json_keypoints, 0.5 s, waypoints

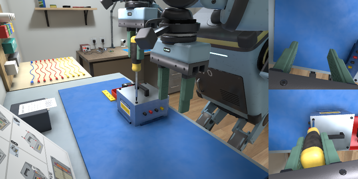R 524 27 257, 3 0 -100, 17 -98 0, 29. L 545 219 199, 0 0 -100, -1 -100 0, 55. Base. Camera 773 461 365, -44 -80 -40, -87 49 -1
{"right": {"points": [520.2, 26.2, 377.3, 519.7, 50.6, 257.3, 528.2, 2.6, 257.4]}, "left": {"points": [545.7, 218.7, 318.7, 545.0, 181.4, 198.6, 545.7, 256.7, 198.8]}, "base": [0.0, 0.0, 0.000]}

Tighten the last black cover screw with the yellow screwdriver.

{"right": {"points": [521.9, 24.2, 377.7, 513.7, 30.2, 257.7, 533.0, 24.9, 257.8]}, "left": {"points": [545.7, 218.9, 318.6, 544.9, 181.6, 198.5, 545.6, 256.9, 198.7]}, "base": [0.0, -0.1, 0.000]}
